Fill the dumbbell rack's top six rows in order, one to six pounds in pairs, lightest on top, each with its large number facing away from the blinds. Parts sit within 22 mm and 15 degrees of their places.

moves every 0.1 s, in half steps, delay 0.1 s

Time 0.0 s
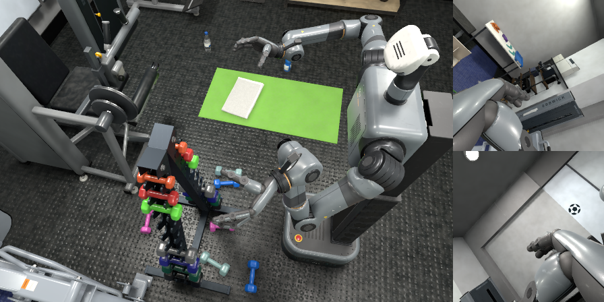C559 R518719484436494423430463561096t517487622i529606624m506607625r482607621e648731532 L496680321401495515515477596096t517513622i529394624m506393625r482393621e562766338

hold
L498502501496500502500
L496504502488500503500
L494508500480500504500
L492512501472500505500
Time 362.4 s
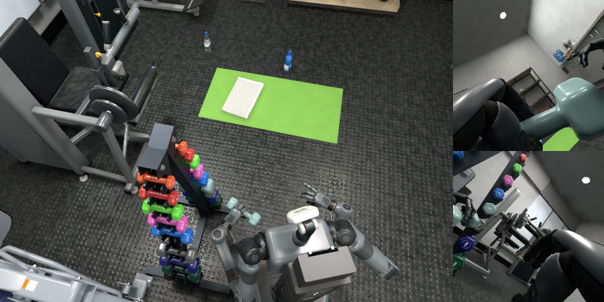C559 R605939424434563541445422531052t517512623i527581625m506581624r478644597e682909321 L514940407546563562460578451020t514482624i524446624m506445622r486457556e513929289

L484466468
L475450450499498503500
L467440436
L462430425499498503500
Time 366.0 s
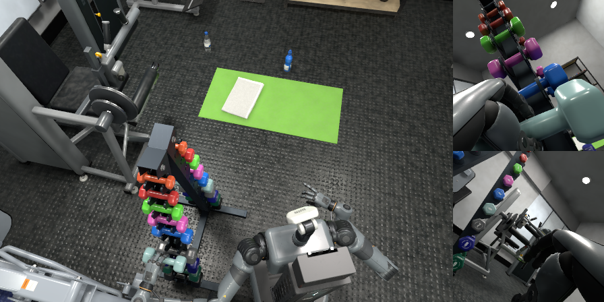C559 R605939424434563541445422531052t517512623i527581625m506581624r478644597e682909321 L416895332534557575493581442020t513482624i524446623m506445622r486457556e479905281

hold
L503480497
L505478496
L505476496
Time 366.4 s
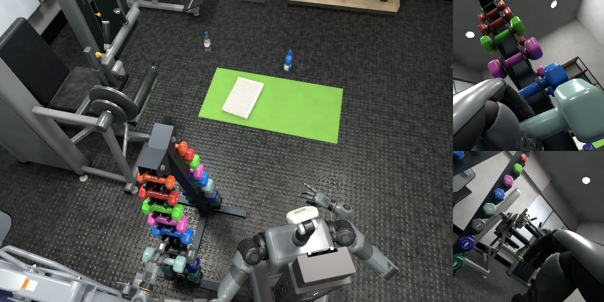C559 R605939424434563541445422531052t517512623i527581625m506581624r478644597e682909321 L416895332533557575493581442020t513482624i524446623m506445622r486457556e479905281

hold
hold
hold
L513488516497500499500
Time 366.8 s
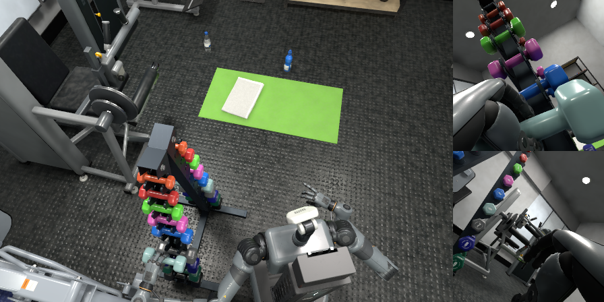C559 R605939424434563541445422531052t517512623i527581625m506581624r478644597e682909321 L416894332533557575493581442020t513482624i524446623m506445622r486457556e479904281

L524492536
L530494550499498498500
L530494552
L524494548
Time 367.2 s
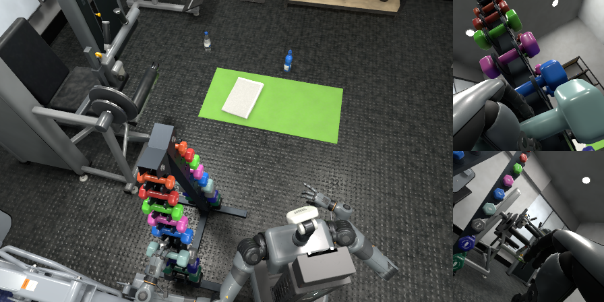C559 R605939424434563541445422531052t517512623i527581625m506581624r478644597e682909321 L421896342534556576495581442020t513483624i524446623m506445622r486457556e484909281

L518492544
L514496538
L510502530
L507506523
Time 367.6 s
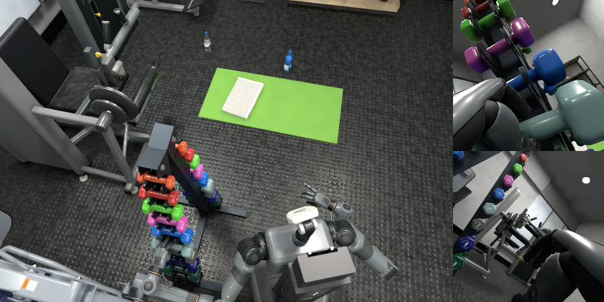C559 R605939424434563541445422531052t517512623i527581625m506581624r478644597e682909321 L424898351534556576495581442020t513483624i524446623m506445622r486457556e485911282

L507506517498500501500
L507508512
L505508507
L504510500
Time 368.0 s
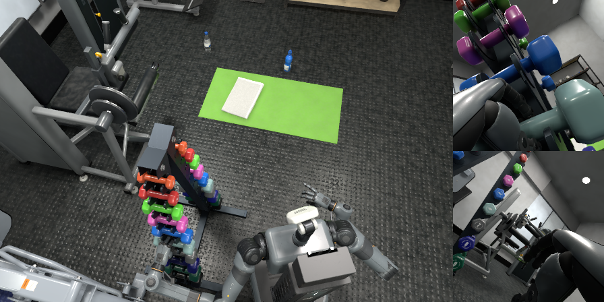C559 R605939424434563541445422531052t517512623i527581625m506581624r478644597e682909321 L425903355533556576495581442020t513483624i524446623m506445622r486457556e486914283

L503506497
L503498497
hold
hold
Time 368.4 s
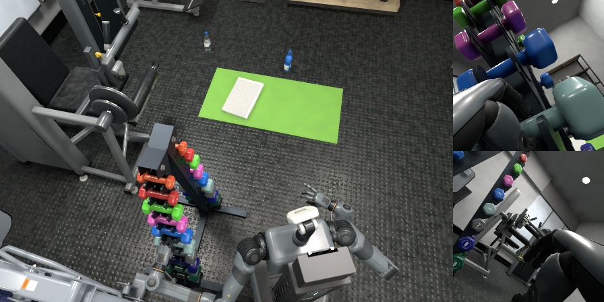C559 R605939424434563541445422531052t517512623i527581625m506581624r478644597e682909321 L425906355533556576495581442020t514482624i524446623m506445622r486457556e487915284

L501486497
hold
hold
hold
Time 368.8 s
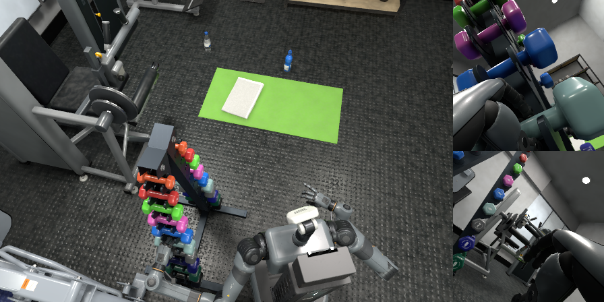C559 R605939424434563541445422531052t517512623i527581625m506581624r478644597e682909321 L425906355534556576495581442020t514482624i524446623m506445622r486457556e486915284

L501486497498500501500
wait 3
Lt506464490i499509496
L504496498501500502500t502482497i500505498m500503498
Lt500501500i500499500m500499500
hold
Lt501501500i500498500m500498500
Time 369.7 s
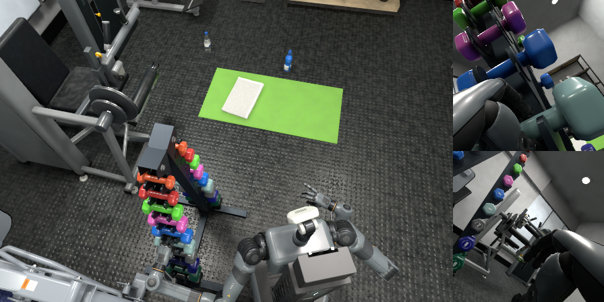C559 R605939424434563541445422531052t517512623i527581625m506581624r478644597e682909321 L425906355533555576495582443024t513485624i524445623m506444622r486457556e487915284

Lt501499500i500497500m500497500
Lt501500499i500496500m500496500
Lt503502499i501486501m500487501r500501504
Lt504505499i502482501m500482502r500501505
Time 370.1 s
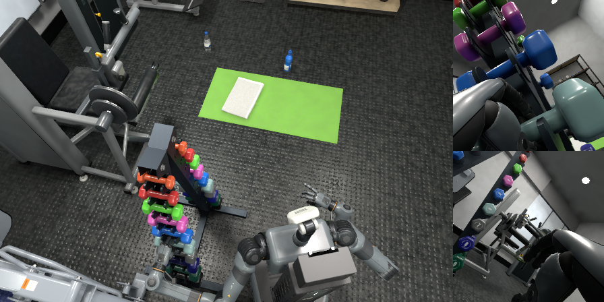C559 R605939424434563541446422531052t517512623i527581625m506581624r478644597e682909321 L425906355533556576495581442030t513487624i525442623m506440622r486457556e487915284

Lt504506499i502481501m500482502r500501505
Lt502502500r500501505
Lt500498500r500501505
Lt499495501r500501504
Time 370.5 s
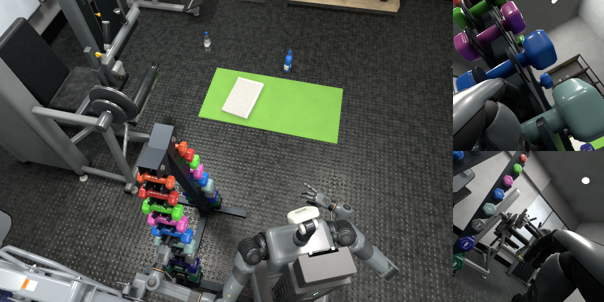C559 R605939424434563541446422531052t517512623i527581625m506581624r478644597e682909321 L425906355533556576495581442054t517491623i526421625m506421624r487459564e487915284

Li500499500r500500502
Lr500500502
hold
hold
L493492488r500499502
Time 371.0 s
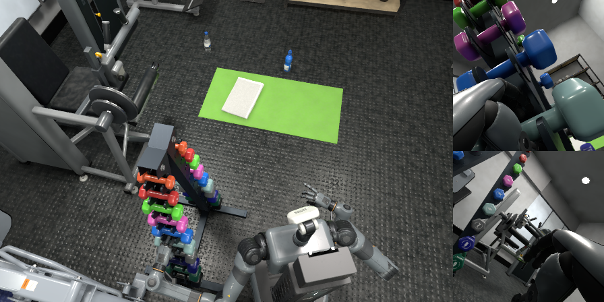C559 R605939424434563541446422531052t517512623i527581625m506581624r478644597e682909321 L425906355533556576495581442050t516487624i527420625m506420624r487460566e487915283

L486484471
L482478451r500499500
L478476436m500499500r500500499
L476476421499500498500
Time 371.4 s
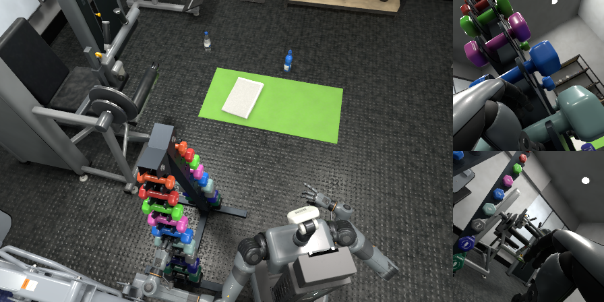C559 R605939424434563541446422531052t517512623i527581625m506581624r478644597e682909321 L422902345533556576495581442051t516487624i527420625m506420624r487459567e485911282

L483480412
L501486409
L520492407e519486479
L531496409
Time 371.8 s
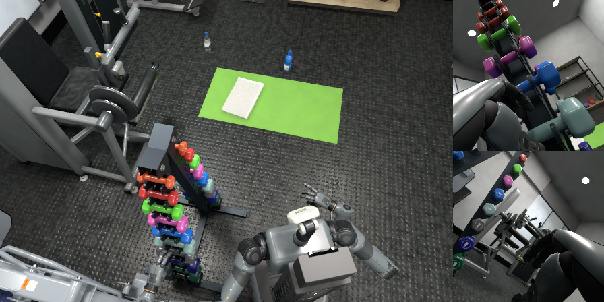C559 R605939424434563541446422531052t517512623i527581625m506581624r478644597e682909321 L421899328533556576495581442051t516487624i527420625m506420624r487459567e484906279

L537500413
L536500424
L531500435
L522500450
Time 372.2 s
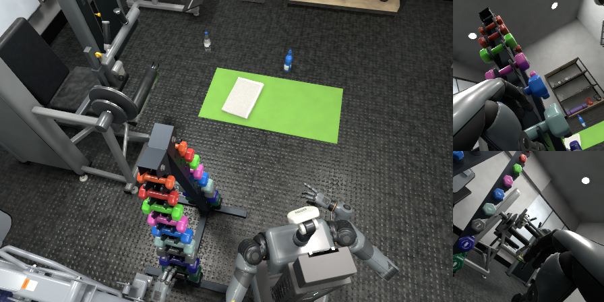C559 R605939424434563541446422531052t517512623i527581625m506581624r478644597e682909321 L429899309533556576496581442051t516487624i527420625m506420624r487459567e492903273

L516500465
L508500482
hold
hold
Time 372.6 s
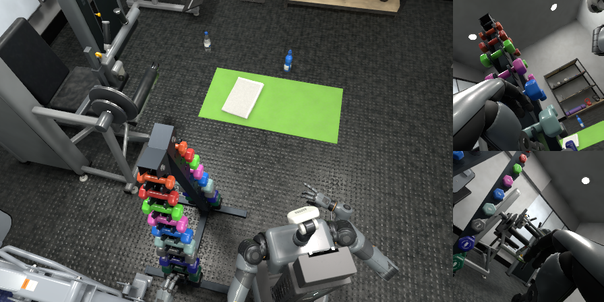C559 R605939424434563541446422531052t517512623i527581625m506581624r478644597e682909321 L431899304534556576496581442051t516487624i527420625m506420624r487459567e494902272

hold
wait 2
L498504501
L498506501
L498504501
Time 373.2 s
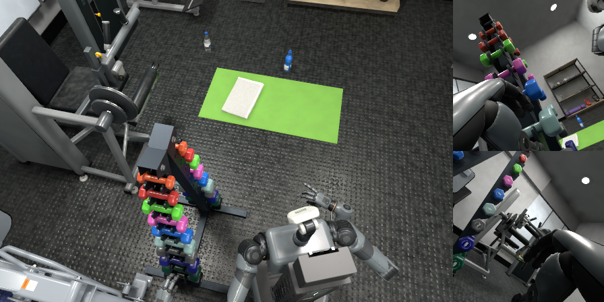C559 R605939424434563541446422531052t517512623i527581625m506581624r478644597e682909321 L430900304534556576495581442051t516487624i527420625m506420624r487459567e493902272

hold
hold
hold
hold
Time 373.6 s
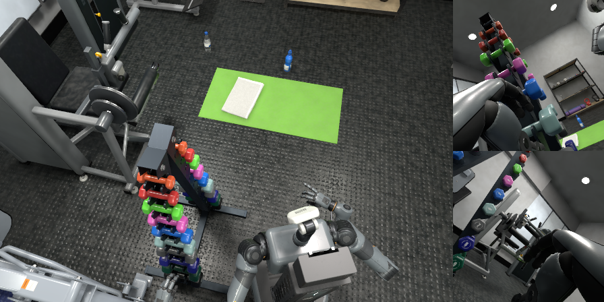C559 R605939424434563541446422531052t517512623i527581625m506581624r478644597e682909321 L430900304534556576495581442051t516487624i527420625m506420624r487459567e493902272

L500500500
hold
hold
hold
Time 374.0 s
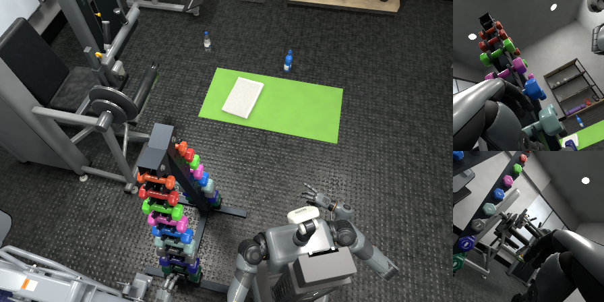C559 R605939424434563541446422531052t517512623i527581625m506581624r478644597e682909321 L430900304534556576495581442051t516487624i527420625m506420624r487459567e493902272

done
